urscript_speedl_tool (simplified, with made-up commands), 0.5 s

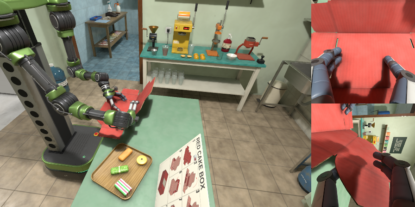R -93 636 779, 20 10 98, -6 -99 11, 46, tips 0 -32 145, 12 31 146, -12 31 147. L -219 733 928, 69 72 -9, -19 6 -98, 102, tips 0 60 145, 12 -58 146, -12 -60 146. Base. Camera 1534, 2 61 79, 100 -4 0

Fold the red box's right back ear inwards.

right: speedl(in_tool([0.014, -0.090, -0.073, 0.40, -0.09, -0.35]), a=5)
right: rq_move(155)
right: set_thumb([0.000, -0.006, 0.000])
right: set_index([0.000, 0.003, 0.000])
right: set_middle([0.000, 0.004, 0.000])
left: speedl(in_tool([0.000, 0.000, -0.001, 0.00, 0.00, 0.00]), a=5)
left: rq_move(79)
left: set_thumb([0.000, -0.002, 0.002])
left: set_index([0.000, 0.000, 0.000])
left: set_middle([0.000, 0.003, 0.000])
set_base([0.000, 0.000, 0.000])
